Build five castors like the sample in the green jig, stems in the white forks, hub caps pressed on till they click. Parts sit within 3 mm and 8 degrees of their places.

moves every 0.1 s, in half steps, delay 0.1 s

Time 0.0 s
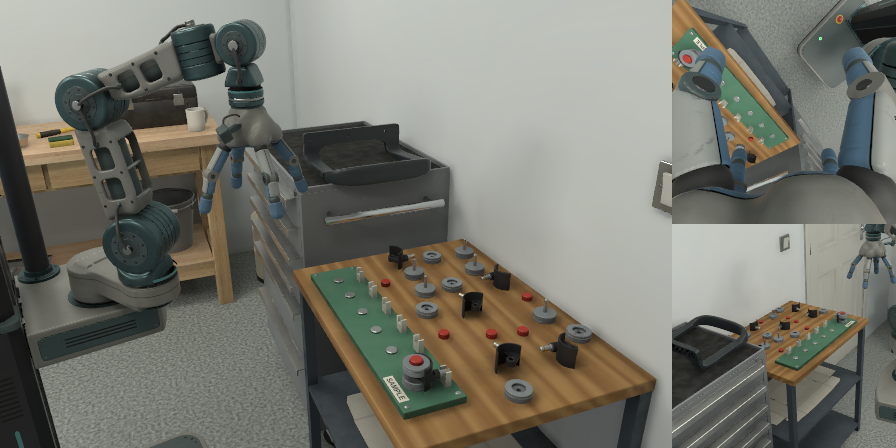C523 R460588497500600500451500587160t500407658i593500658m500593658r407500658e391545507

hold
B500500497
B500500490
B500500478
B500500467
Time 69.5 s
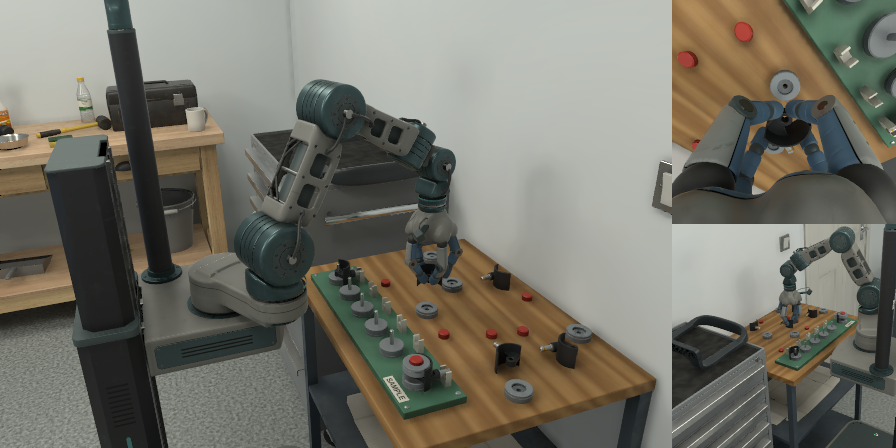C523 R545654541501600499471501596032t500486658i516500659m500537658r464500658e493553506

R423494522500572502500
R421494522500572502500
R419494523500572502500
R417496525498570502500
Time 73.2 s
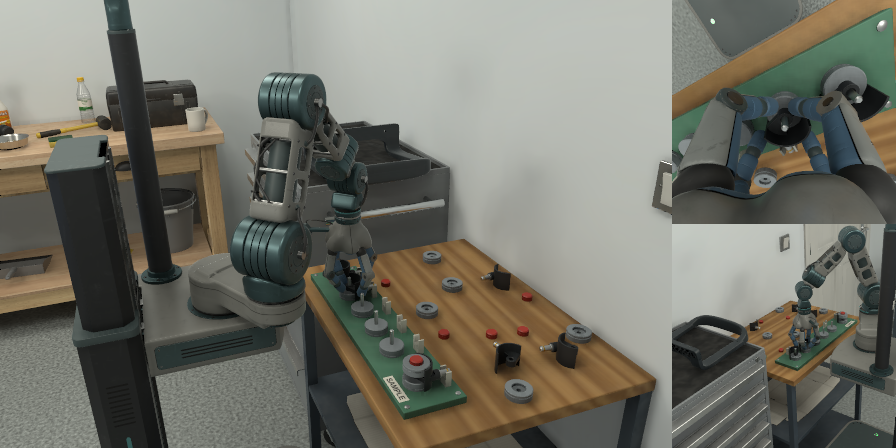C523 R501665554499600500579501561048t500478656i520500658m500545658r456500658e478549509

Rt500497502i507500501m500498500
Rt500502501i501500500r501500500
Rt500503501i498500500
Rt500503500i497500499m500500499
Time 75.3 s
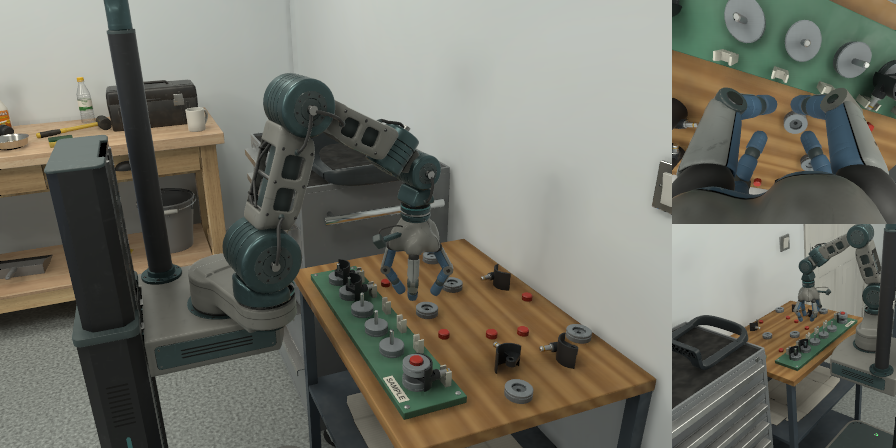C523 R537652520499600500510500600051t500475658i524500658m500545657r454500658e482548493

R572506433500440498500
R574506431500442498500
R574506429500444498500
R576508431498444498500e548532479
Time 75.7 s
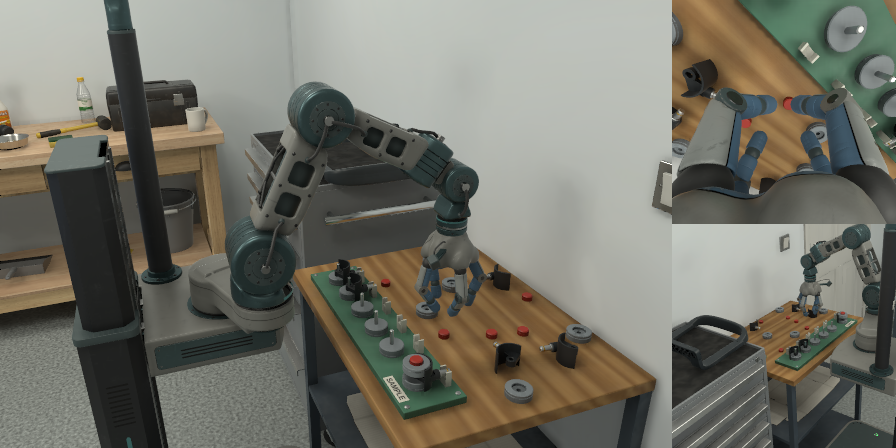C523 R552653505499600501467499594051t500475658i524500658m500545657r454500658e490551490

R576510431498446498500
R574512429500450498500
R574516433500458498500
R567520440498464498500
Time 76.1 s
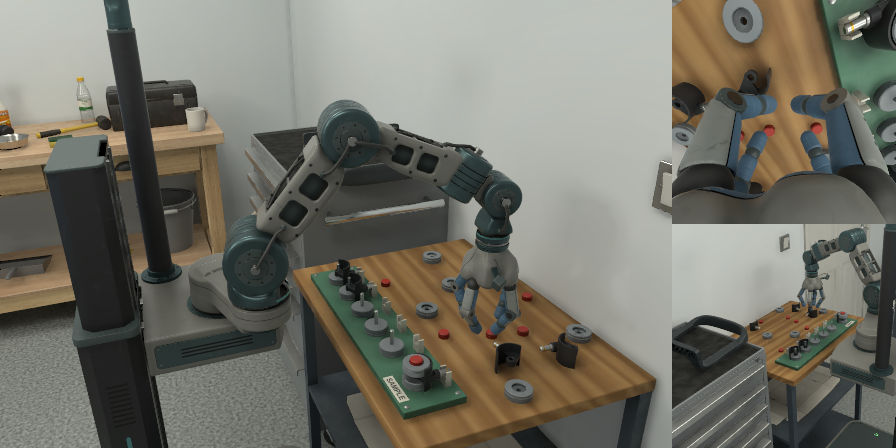C523 R568655490499600501434499575051t500475658i524500658m500545657r454500658e502558485

R547524459498476498500
R528526478500488498500
R511516492500496498500
R505506497498498498500
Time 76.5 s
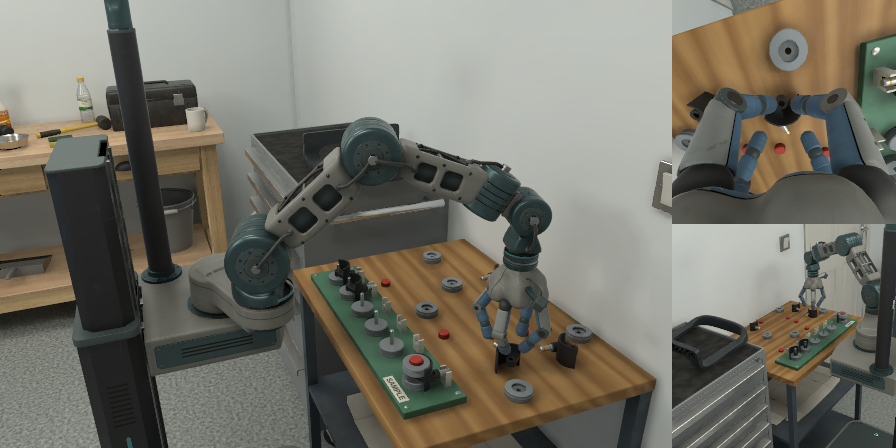C523 R576660482499600501424499565051t500475658i524500658m500545657r454500658e511565482

hold
R500500502
hold
R500506502
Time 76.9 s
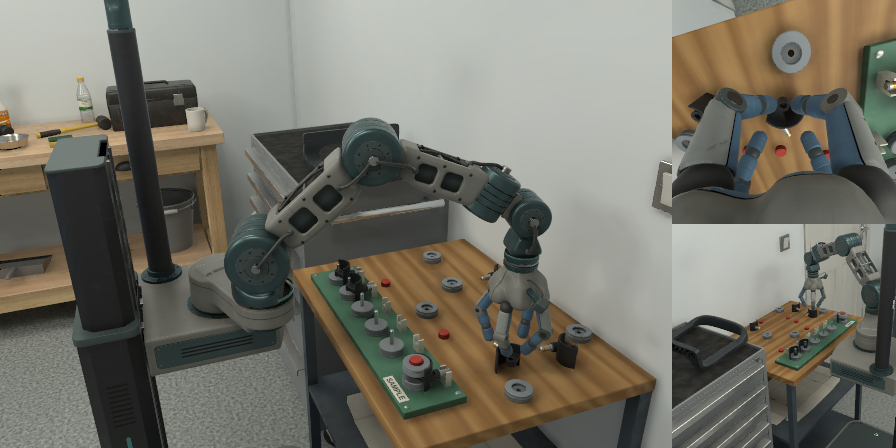C523 R577660482500600500423500564051t500475658i524500658m500545657r454500658e511566482

R501518504
R501528504
R502532502500498500500
R500530500
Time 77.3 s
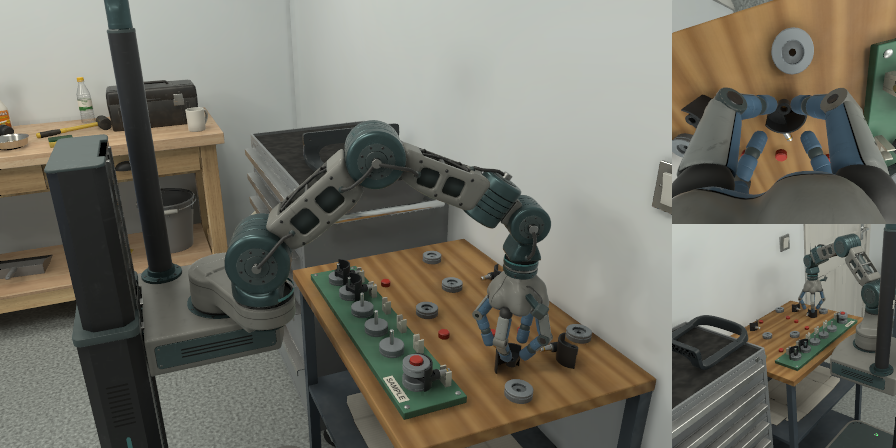C523 R577665483500600500423500564051t500475658i524500658m500545657r454500658e512567482

R500528500
R500520500
hold
hold
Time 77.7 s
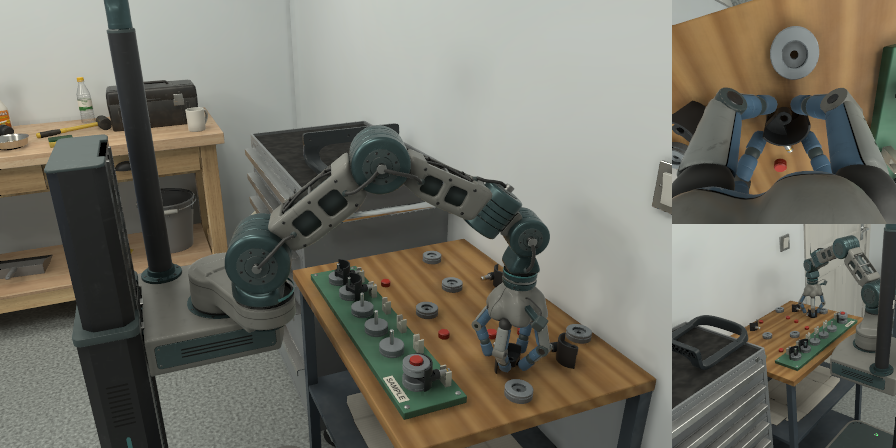C523 R577670483500600500423500564051t500475658i524500658m500545657r454500658e514569482

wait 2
Rt500511500i494500501m500490500r510500500
hold
Ri494500501m500491500r510500500
Ri493500499
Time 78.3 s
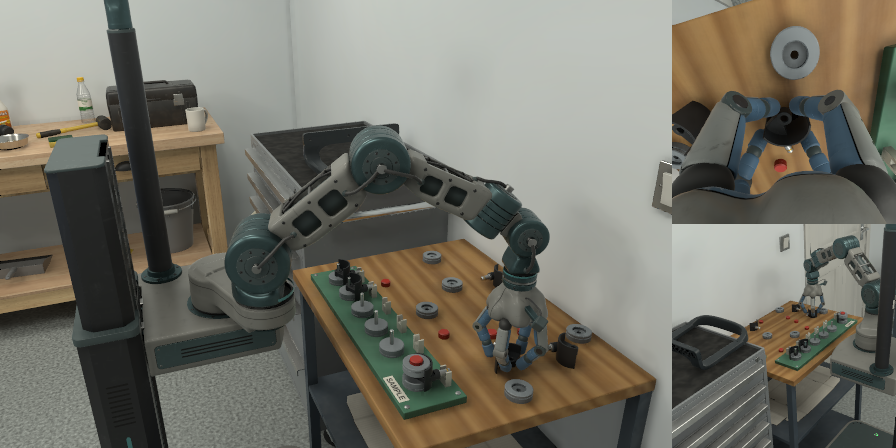C523 R577670483500600500423500564042t500480658i522500658m500542657r458500658e514569482

Rt500504499m500493500
Rt500506498i494500499m500490499r505500499
Rt500508497i492500497m500488498r507500498
Rt500509495i489500495m500486496r509500496
Rt500509494i486500493r510500496
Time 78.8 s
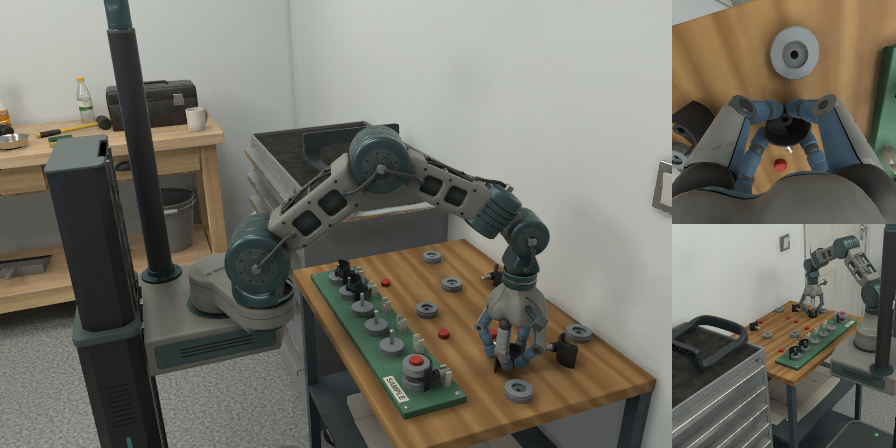C523 R577669482500600500423500564033t500485659i517500659m500537659r463500658e514569482

Rt500510494i485500493r511500496
hold
hold
R500480502t500501500i496500498m500495497r503500500
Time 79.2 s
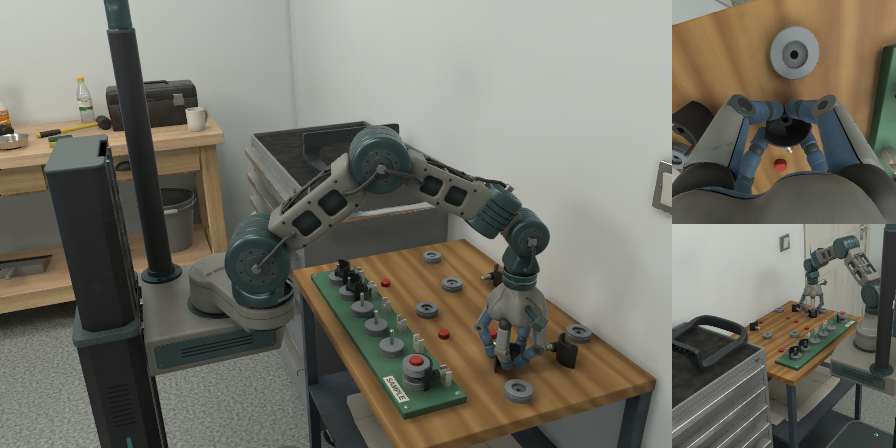C523 R577670483500600500423500564032t500486657i516500659m500537659r464500657e514569482

R495460505500504500500i494500496r504500500
R477444518500514500500t500502501i493500496m500494497r505500500
R454440533500524500500t500504499i491500495m500491496r508500499
R433450548500538500500t500506499i489500495m500488497r510500498
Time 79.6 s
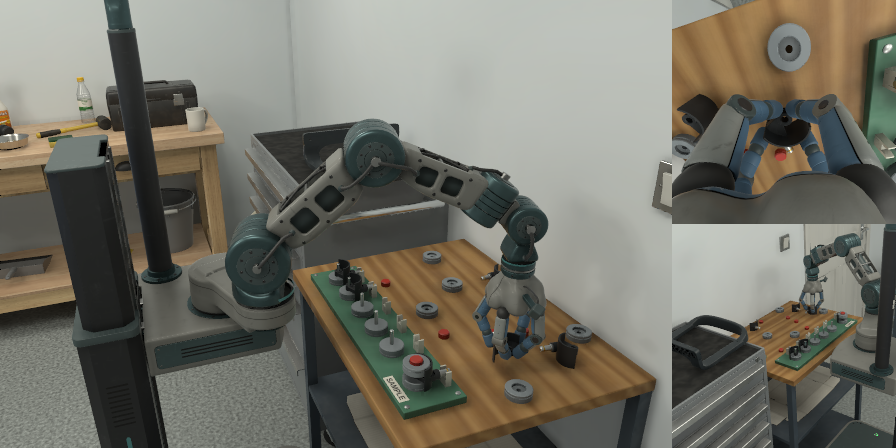C523 R576664483500600500424500565034t500484658i516500658m500538658r463500658e510565483

R422466558502550500500t500508496i487500493m500486496r511500496e431458511
R417480561502558500500
R415488561502564502500
R417494561502568502500t500502498i496500499m500495500r503500498
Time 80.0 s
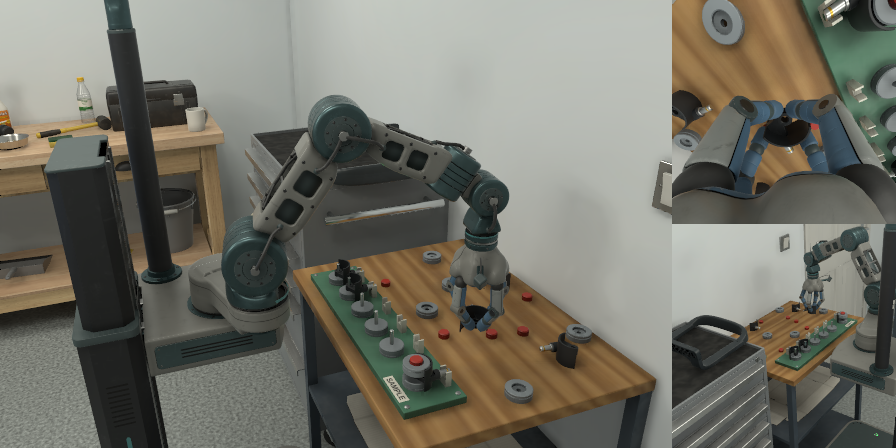C523 R562655494501600500447500585033t500485659i516500658m500537657r464500659e496555486

R419496560502570502500t500502497i494500499m500493500r504500498
R419494560504570503500t500503496i492500498m500491500r506500497
R419494560504570503500t500505496i489500496m500489498r508500497
R419496560502568502500t500507496i487500494m500487496r509500497
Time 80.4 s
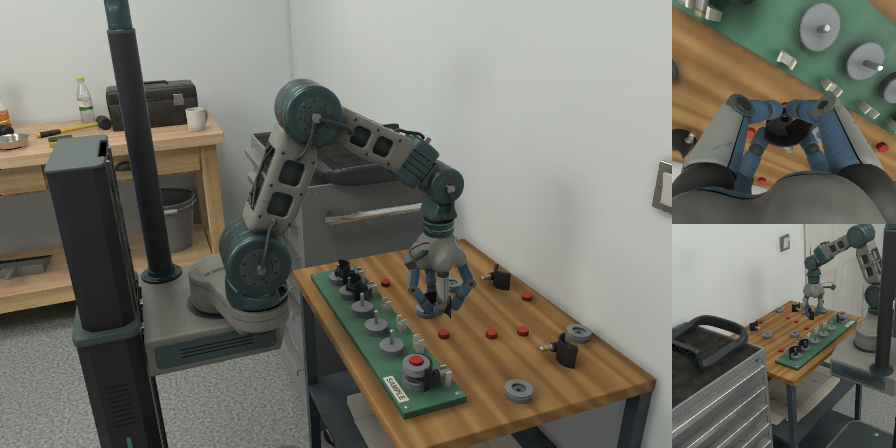C523 R543653508502600501501499600034t500484657i516500659m500538659r463500658e484549489

R419496562502568502500t500509497i487500493r511500497
R417496563504566503500
R415498561504562503500
R417502559502556502500t500502501i497500498m500496498r503500501
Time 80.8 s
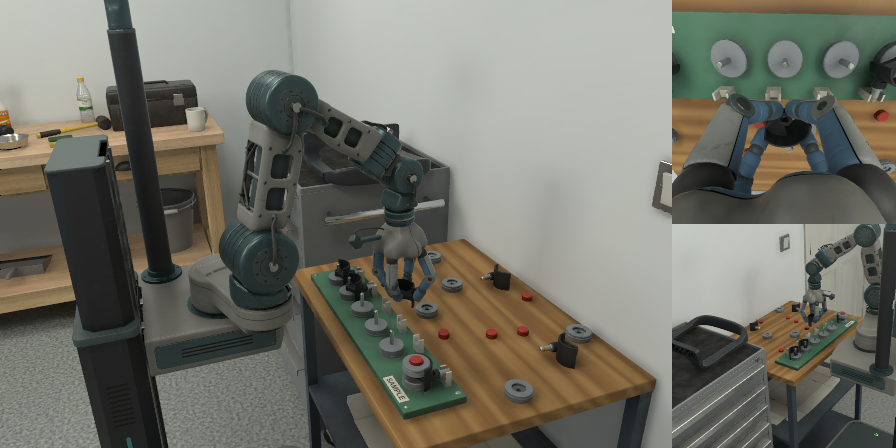C523 R528652520502600501543498590033t500485657i515500659m500537659r463500657e474545489

R424508558502548502500i496500497r505500501
R442516543502534502500t500504500m500496497r507500500
R463518526502520502500t500505499i493500496m500494497r509500499
R484512512t500507497i490500495m500492497r511500497
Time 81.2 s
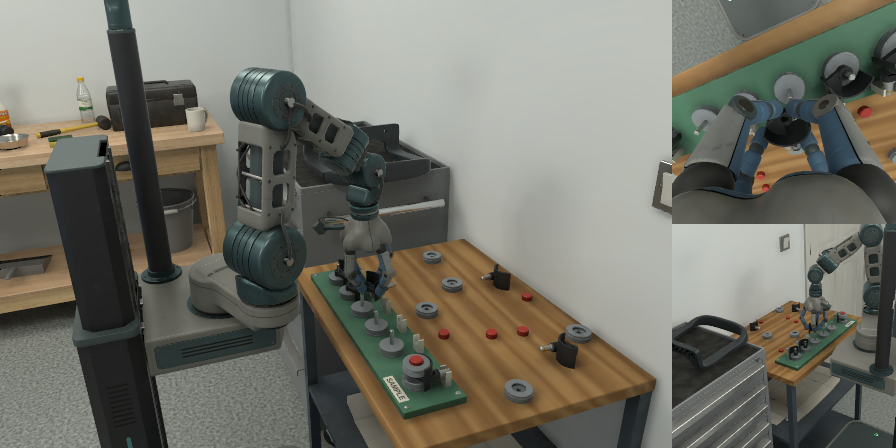C523 R510654533503600502575497566034t500485659i517500658m500538658r463500659e470544490

R495504505502502502500t500507495i488500494m500488496r510500496
hold
hold
Rt500501499i496500499m500494500r502500498
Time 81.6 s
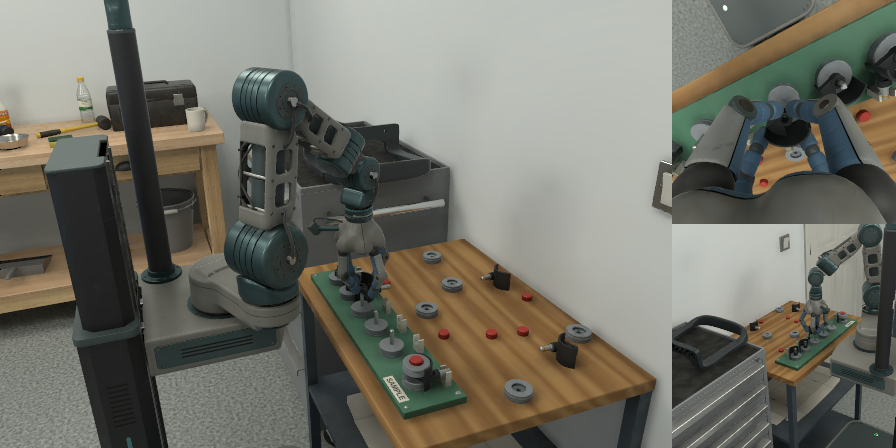C523 R508656534502600502578497563033t500486658i516500658m500538657r464500659e470544491

R500502500496500501500t500502499i494500499m500492500r503500497
R502506502489500502500t500503499i492500498r504500497
R502508502488500500500t500505499i490500497m500490499r507500497
R500510502t500506498i488500495m500487497r509500498
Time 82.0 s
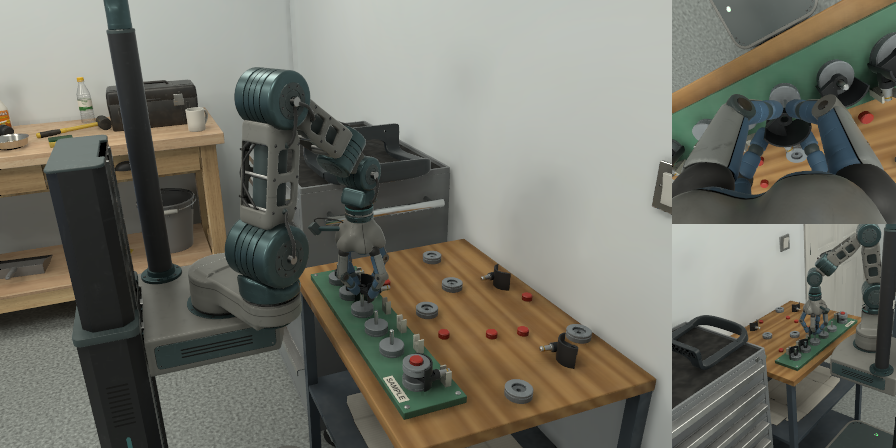C523 R508656534501600499578500563034t500485658i516500659m500538659r463500657e472545493

R498510500t500508497i487500493m500486495r511500498e503508509
R500512498e501508506
R500510498
R500510500500500500500t500502498i497500497m500496497r503500500
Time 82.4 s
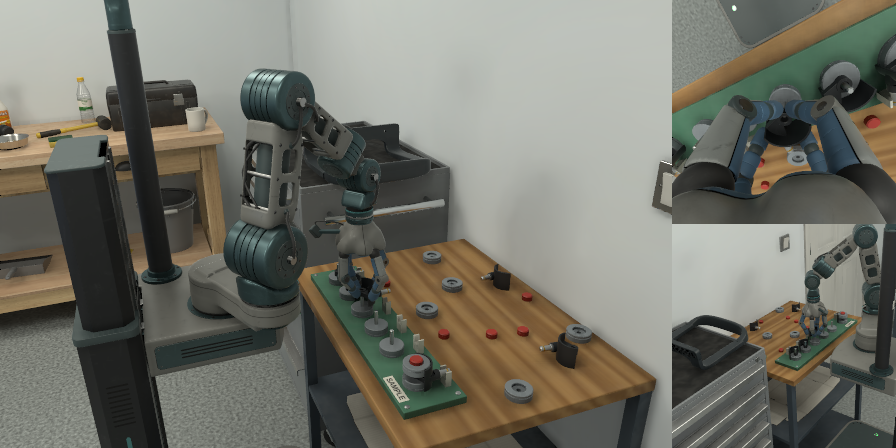C523 R508659534501600496578502563033t500485658i515500659m500537659r463500658e473546495

R500512500m500495497r505500500
R500512500t500503497i496500497m500494497r507500500
R500512500t500505496i493500496m500490496r509500498
R500510500t500506497i491500496m500487497r511500497
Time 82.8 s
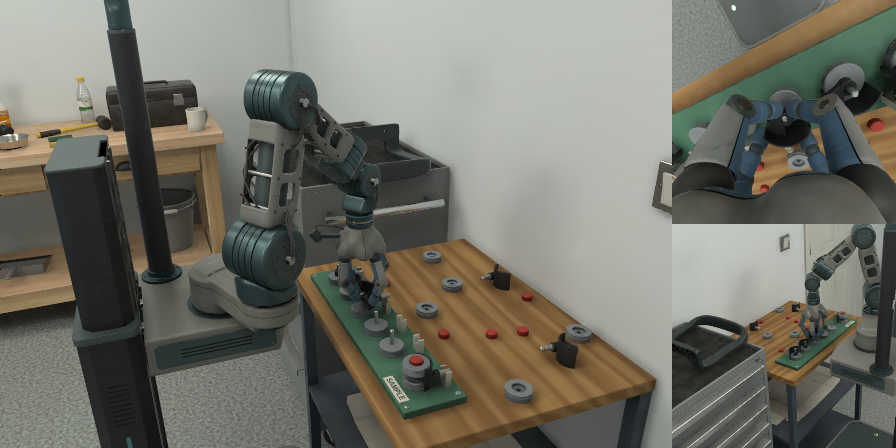C523 R508661534501600496578502563034t500485658i516500658m500538658r463500658e474546497

R500510500t500508497i488500495r511500496
R500512500
R500512500
R500510500t500501500i497500499m500496499r502500498
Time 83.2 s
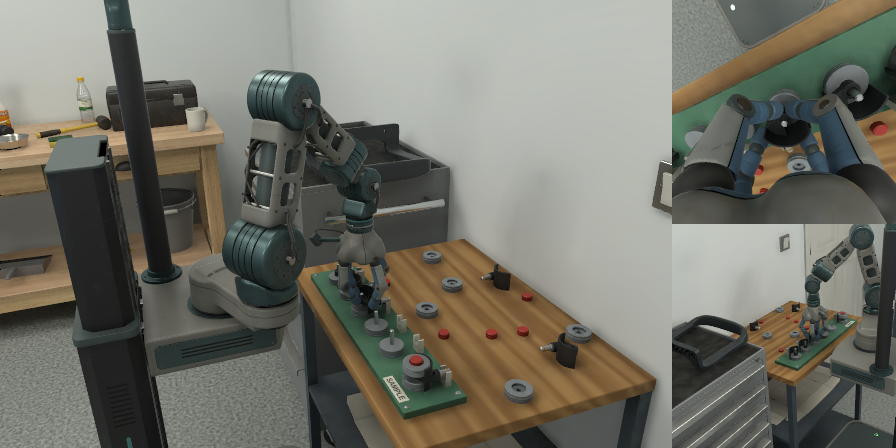C523 R508663534501600496578502563033t500485657i516500658m500538658r464500659e475547498

R500508500t500502500i495500499m500494499r503500498
Rt500503500i493500498m500491498r505500497
R500500500t500505499i491500497m500488497r508500497
Rt500506498i490500496m500486496r510500497
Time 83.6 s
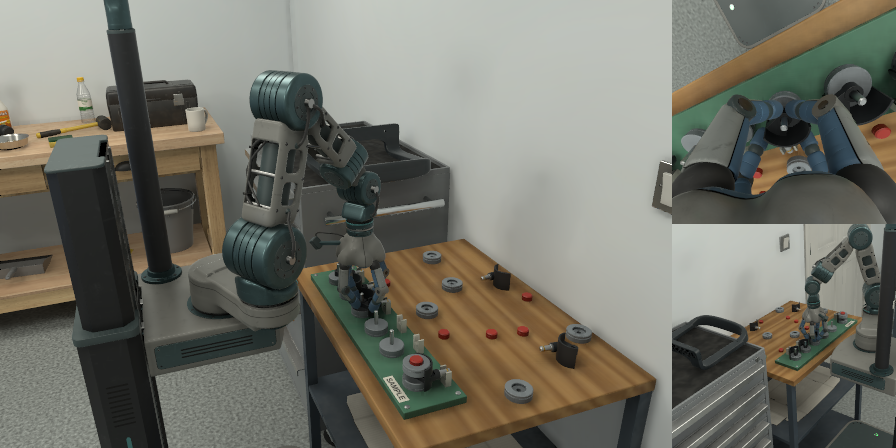C523 R508665535501600496578502563034t500485658i516500658m500538658r463500658e476547499

Rt500507497i488500494m500485496r512500497
hold
hold
hold
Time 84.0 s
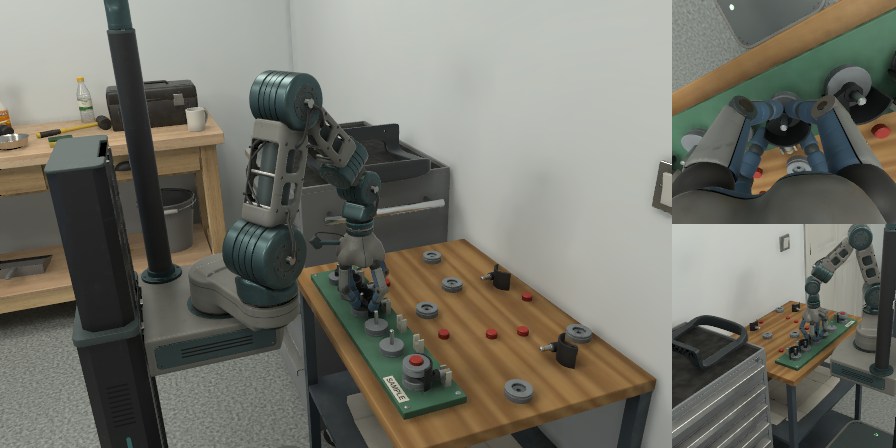C523 R508665535501600496578502563033t500485659i515500659m500537658r464500657e476547499

Rt500493500i507500500m500507500r491500500
Rt500491499m500510500
Rt500491498r491500499
Rt500490499i507500500m500507500r492500500
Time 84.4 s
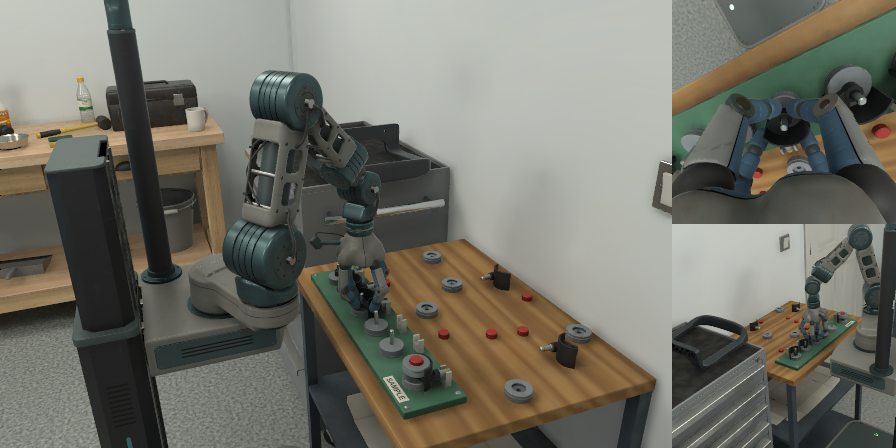C523 R508665534501600496578502563041t500481658i518500658m500541658r459500658e476547499

Rt500494500i509500501m500501500r498500500
Rt500497501i508500501m500498500
Rt500501501i504500501r502500500
Rt500502500i498500499
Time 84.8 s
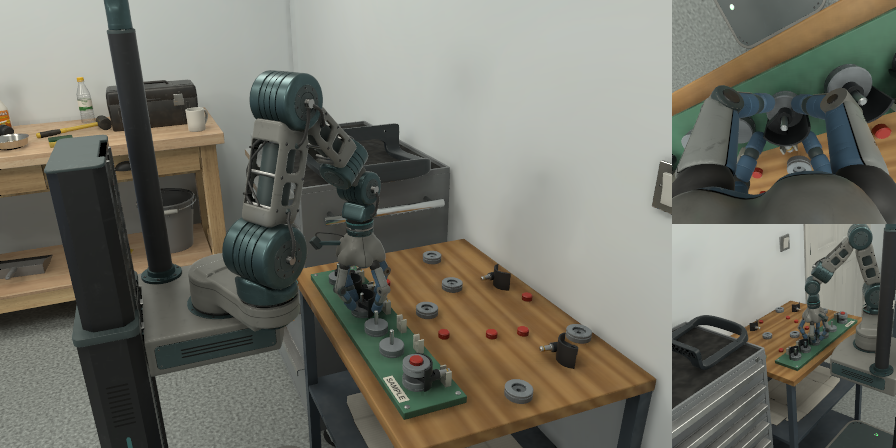C523 R508665534501600496578502563055t500472658i527500659m500546658r453500657e476547499

Rt500503500m500500499
Ri497500499
Ri498500499
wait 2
R502480500
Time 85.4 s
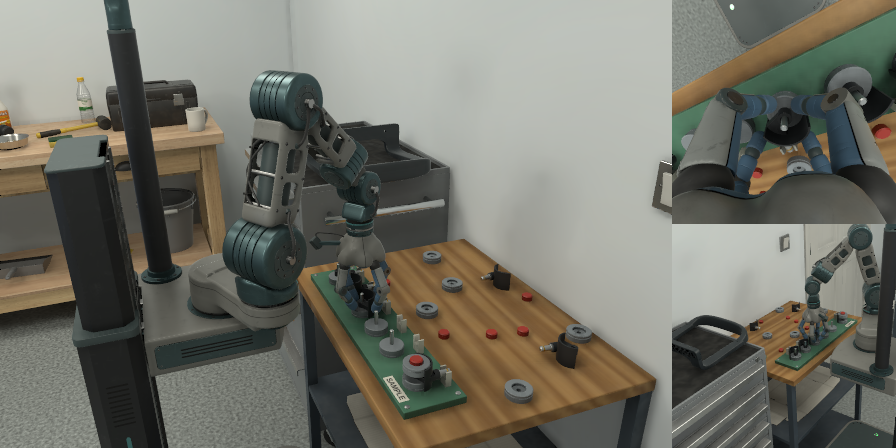C523 R508665534501600496578502563051t500475658i524500658m500545658r455500657e476547499

R507460497
R522446489
R544442481
R570452471500502500500
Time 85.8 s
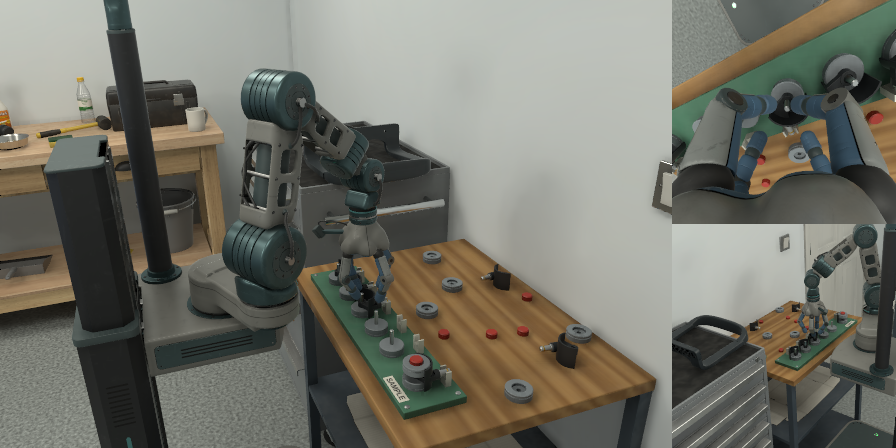C523 R511656533501600496578502563051t500475658i524500657m500545658r455500657e473546495

R589470462500504500500
R598486455500506500500
R600496456500506498500
R600502456501506496500
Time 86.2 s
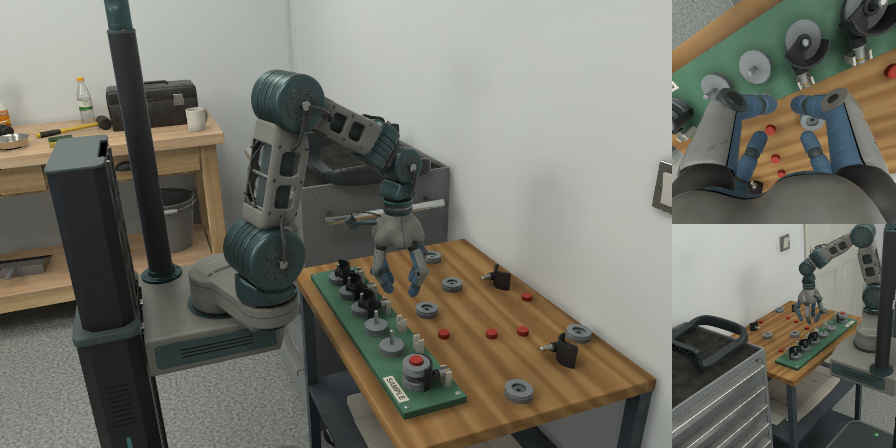C523 R530650525500600497580502560051t500475658i524500657m500545658r455500657e477546493

R600506458501506496500
R602508458501506496500
R602508456501506496500
R600506456501506496500
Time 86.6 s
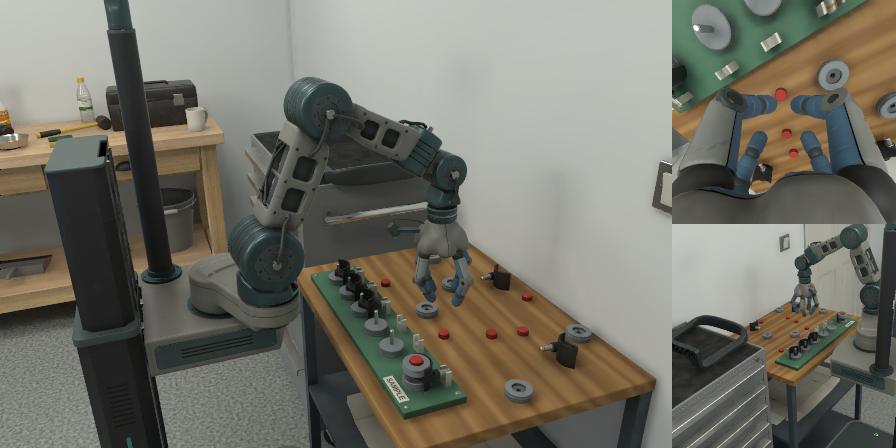C523 R551651515502600497582500557051t500475658i524500657m500545658r455500657e489550495

R600506458501506496500
R600506458501506496500
R600508458501506496500e568544493
R602508458501506496500e568550493
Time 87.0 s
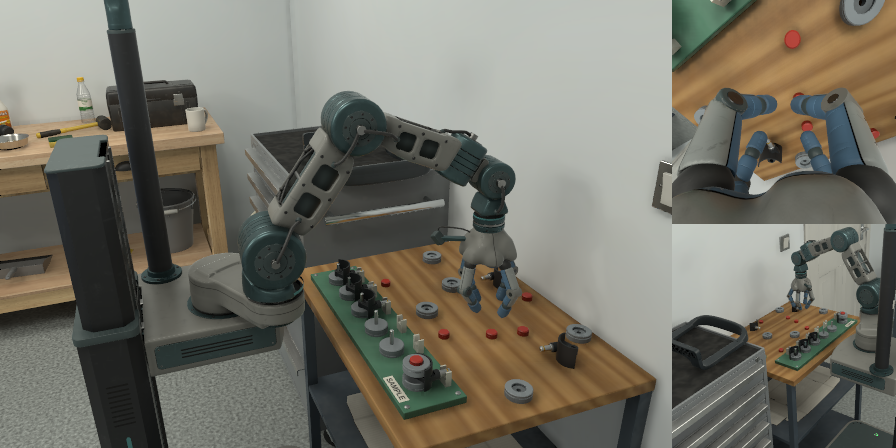C523 R572653506503600498585499553051t500475658i524500657m500545658r455500657e504557494

R600508456501506496500
R602508458501506496500
R602510460501506496500
R596518461
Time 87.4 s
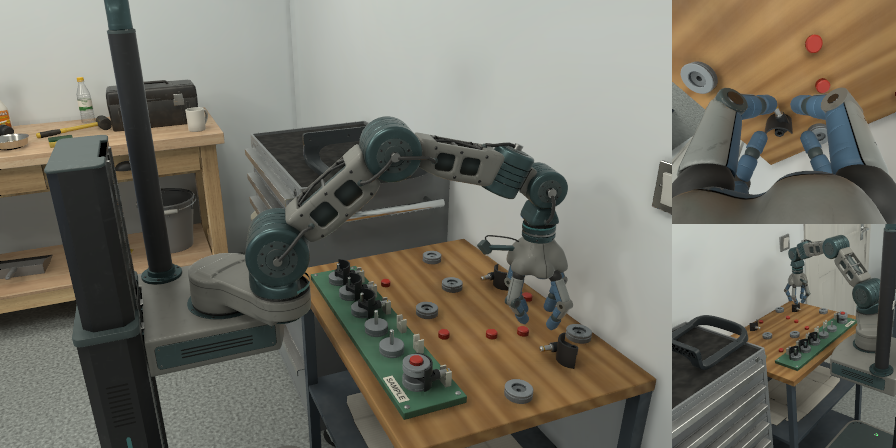C523 R590654498503600499587498550051t500475658i524500657m500545658r455500657e519568493

R585524465501502496500
R561528475
R536526488498502498500
R517516497498502498500
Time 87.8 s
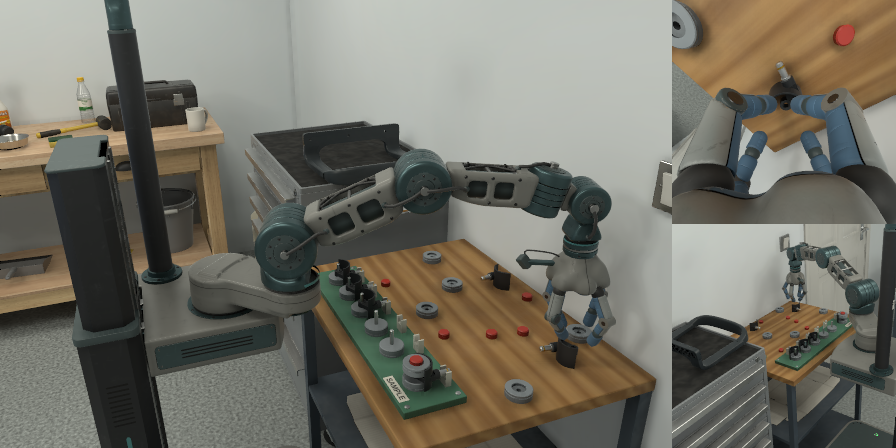C523 R608659489504600500588496548051t500475658i524500657m500545658r455500657e533583493

hold
hold
R502500502
hold
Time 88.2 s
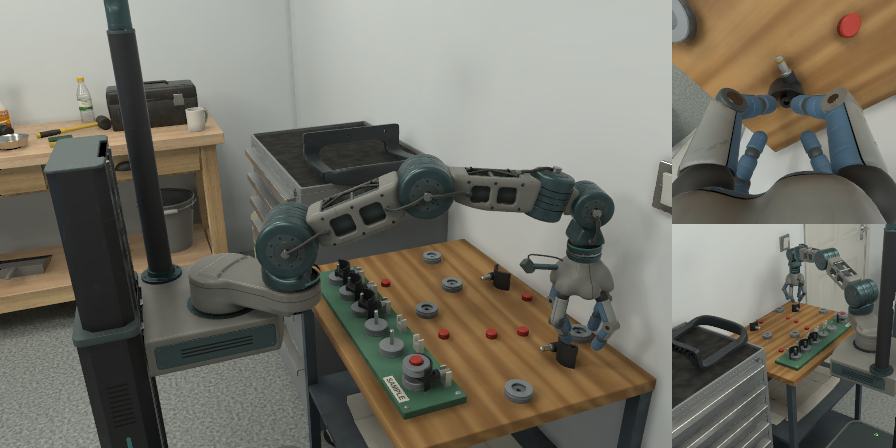C523 R610660489505600499588496547051t500475658i524500657m500545658r455500657e535585493

hold
hold
Rt500487499i507500499m500491500r509500500
Rm500494502r506500502
Rt500486499i507500499m500494502r506500502
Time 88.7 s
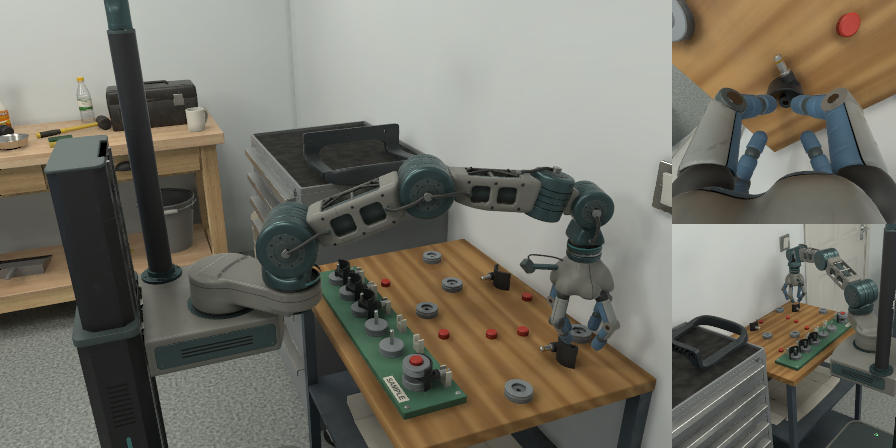C523 R610660489505600499588496548052t500473658i525500657m500544658r456500657e535586494

Rt500489500i509500500m500493501r507500501
Ri510500501m500490500r509500500
Ri511500501m500489499r510500499
Ri510500500m500489498r510500498
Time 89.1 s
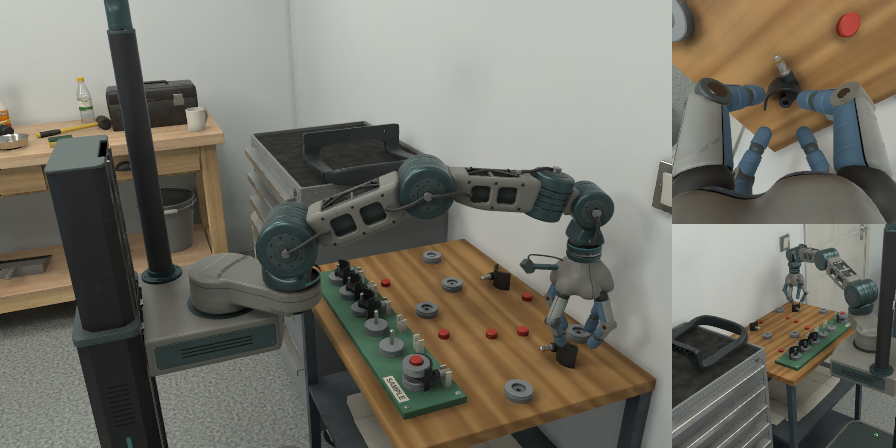C523 R610660489505600499588496548059t500457657i535500657m500535659r465500659e535586494

Rt500499500i507500500r508500499
Rm500496499
hold
hold
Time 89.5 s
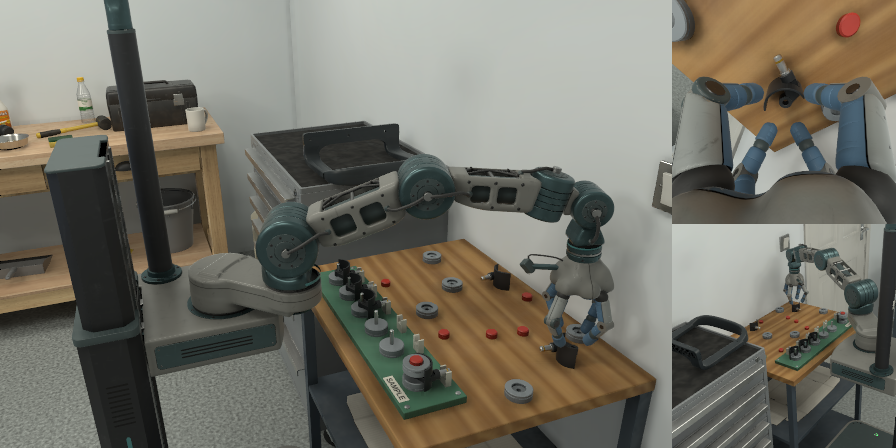C523 R610660489505600499588496548051t500455657i545500657m500525657r475500658e535586494

R500512502501500504500
R499522504501500508500
R499532504501500508500
R499534504
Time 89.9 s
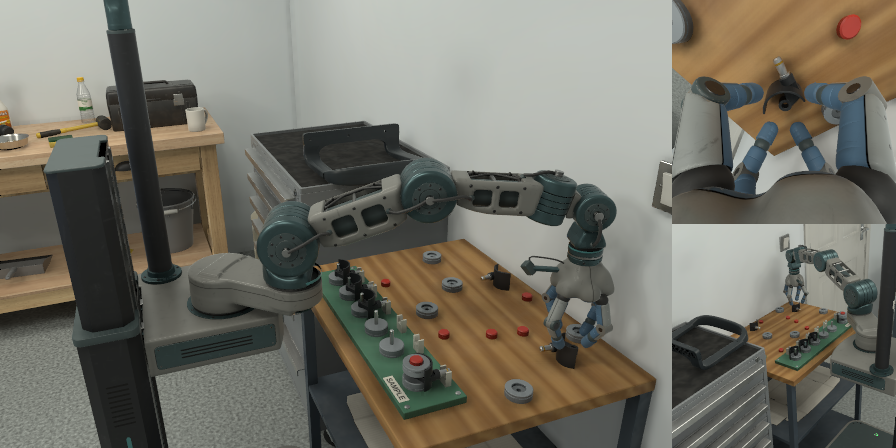C523 R610662490503600500588497548050t500455657i545500657m500524657r476500658e537588494

R500530500
R500526500
hold
R500504500
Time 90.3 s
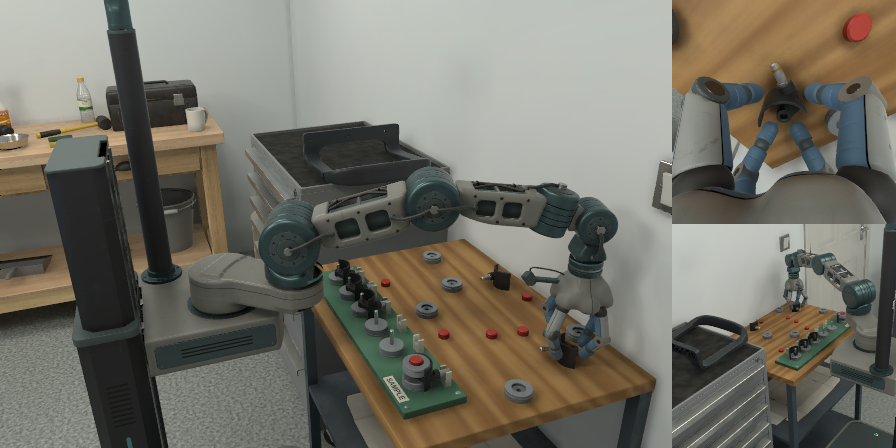C523 R610669490500600500588500548050t500455657i545500657m500524657r476500658e538592495

hold
hold
Rt500510500i491500500m500494500r506500500
hold
Rt500509500i491500500m500494500r506500500
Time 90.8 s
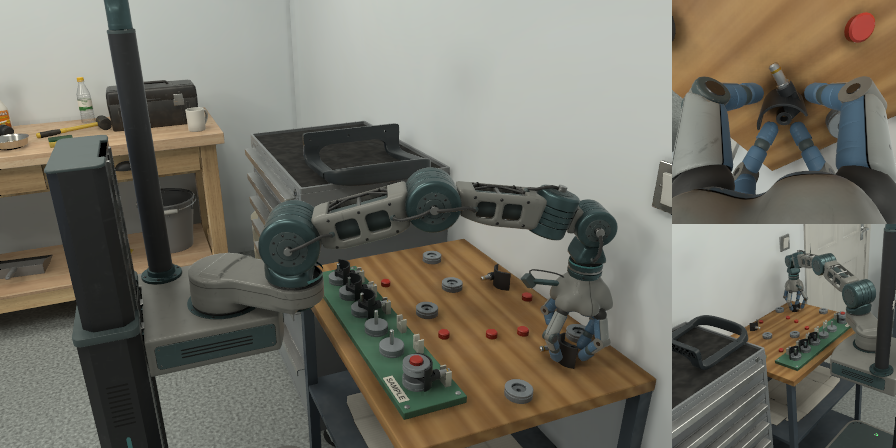C523 R610670490501600500588500548050t500455657i545500657m500524657r476500658e538592495

Ri495500500m500493500r507500500
Rt500503500i495500500m500494500
Rt500503500i493500500m500493500r506500499
Rt500505500i490500500r508500498
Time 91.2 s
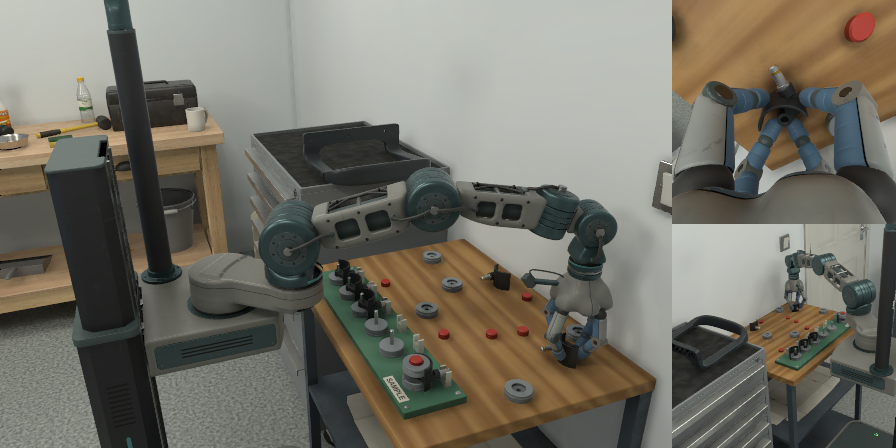C523 R610670490501600500588500548035t500464658i537500658m500518659r483500659e538592495

Rt500506499i489500499m500492499r511500497
Rt500506498i488500497m500489496r512500495
Rt500507497i489500496m500486493r514500493
hold
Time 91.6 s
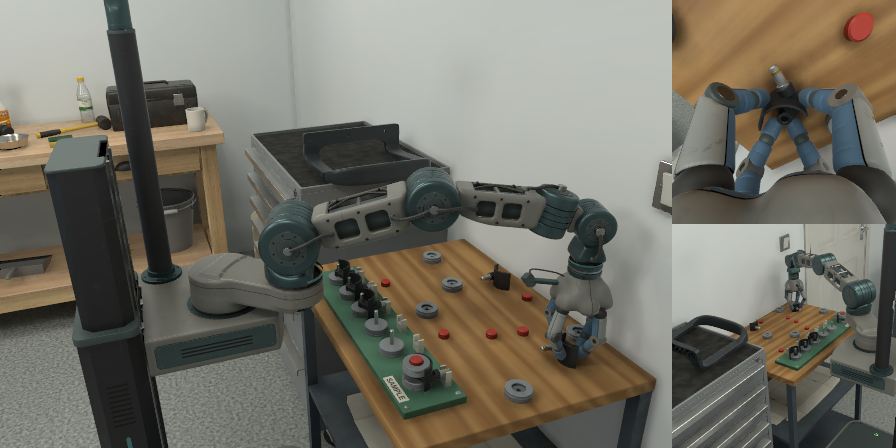C523 R610669490501600500588499548034t500465659i536500659m500517660r484500660e538592495

hold
Rt500501499i498500497m500496497r503500497
R498492500t500502499
R498472502500502502500t500503499m500495497r504500497
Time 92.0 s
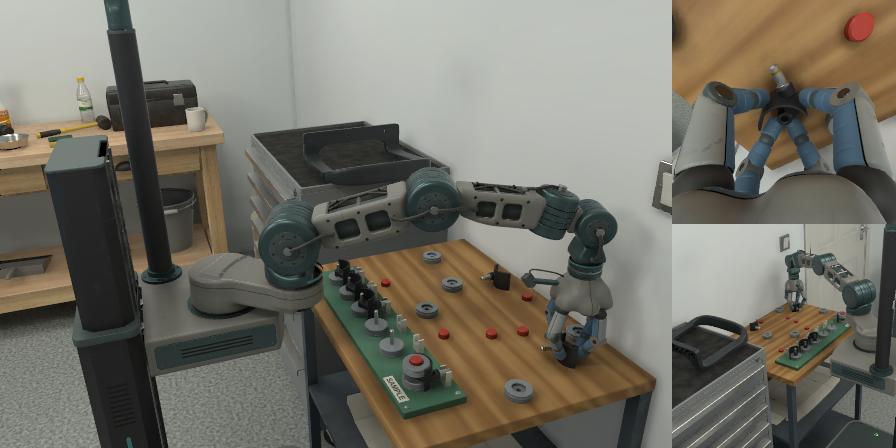C523 R610670490501600500588500548034t500464658i537500658m500517659r483500659e538592495

R485450506500510500500t500504499i495500498m500492496r507500496
R462440512500524500500t500506499i493500498m500489495r510500495e463434490
R437444514500542500500i490500498m500487493r512500494
R420458519500558502500
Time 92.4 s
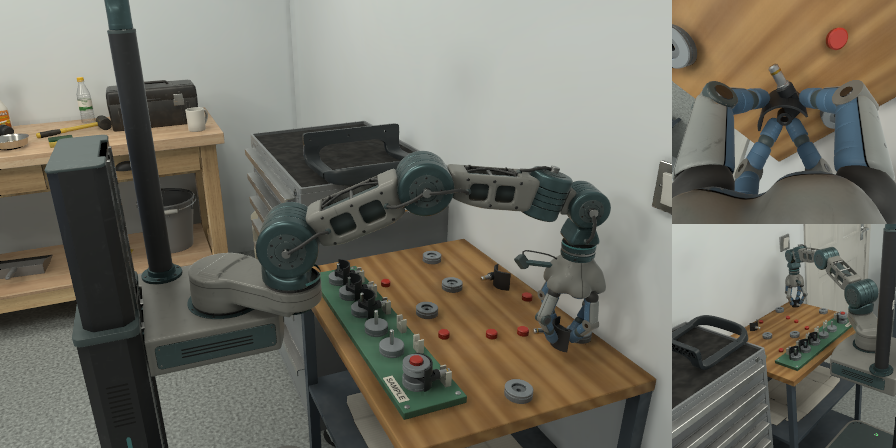C523 R604660492501600500593500536033t500464658i537500657m500517659r484500658e534584494

R413472524502568502500
R413482524502574502500t500502499i497500500m500495498r504500499
R416490521502578502500t500503499i495500500m500493498r506500499
R420494521500578502500t500505498i493500500m500491497r508500499
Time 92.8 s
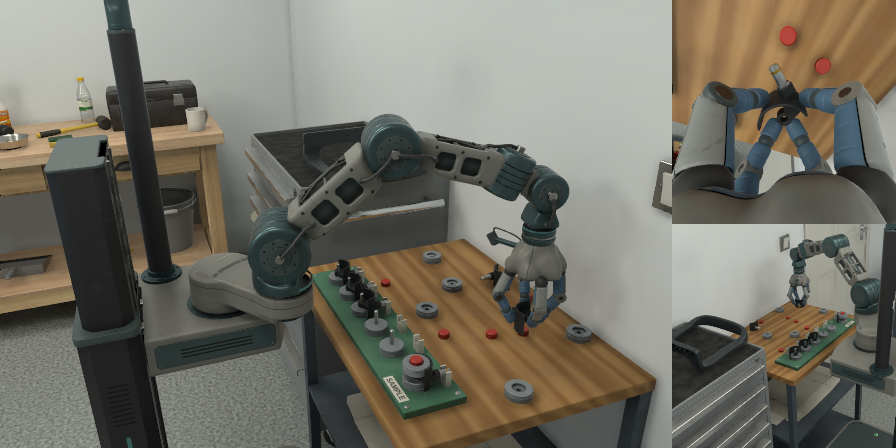C523 R587654496501600500599499487034t500464658i537500658m500517658r484500658e520567493

R421496522500580502500t500506498i491500499m500490497
R423496522500580502500t500507498i489500498m500488496r511500496
R424496520501580504500t500508498i488500496m500486494r512500494
R426496520502580502500e448472496
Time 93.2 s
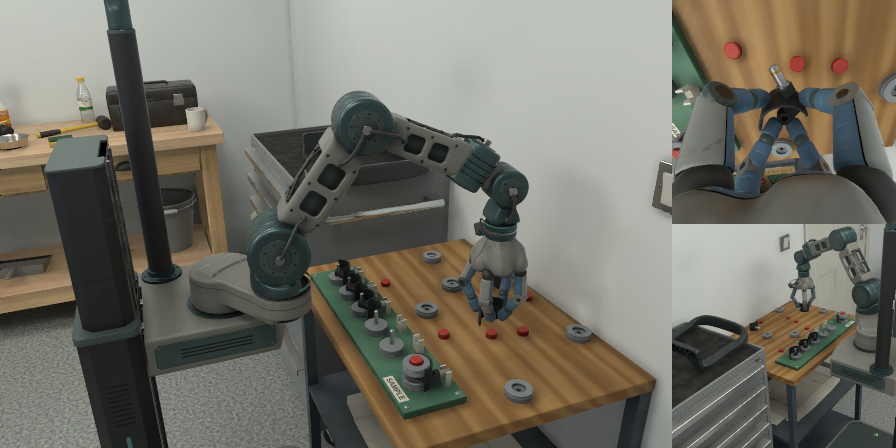C523 R570654501500600499575499434033t500464657i536500659m500517660r484500660e508556494

R426496520500580502500
R426496518500580502500t500501500i498500498m500497497r502500497
R428496521500580502500t500502500i497500498r502500498
R426496520500580502500i497500497
